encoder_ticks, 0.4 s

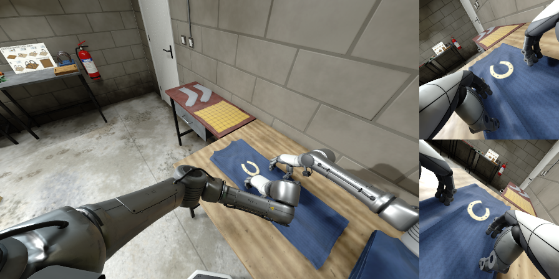R joints 33 51 -46 87 78 -45 -22, 653 -294 41, -5 7 -100, 66 75 2, 56, tips 13 15 134, 25 87 136, 6 87 135, -11 87 132. L joints 57 -7 -90 72 26 -101 138, 535 -175 41, 7 -6 -100, -76 -65 -2, 55, tips 13 -15 134, 25 -87 135, 6 -87 135, -11 -87 131. Torso joints 858. Base. Head 7 44. Camera 138 7 741, 72 9 -69, 13 -99 0
2429,2625,1519,3034,2931,1531,1802,56,13,15,134,25,87,136,6,87,135,-11,87,132,2701,1965,1024,2863,2348,898,3621,55,13,-15,134,25,-87,135,6,-87,135,-11,-87,131,858,0,0,2048,2132,2544

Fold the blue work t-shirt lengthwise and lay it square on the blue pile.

2423,2610,1513,3016,2926,1544,1790,56,13,15,134,25,87,136,6,87,135,-11,88,132,2725,1954,979,2827,2392,941,3647,55,13,-15,134,25,-87,135,6,-87,135,-11,-87,131,857,0,0,2048,2132,2544
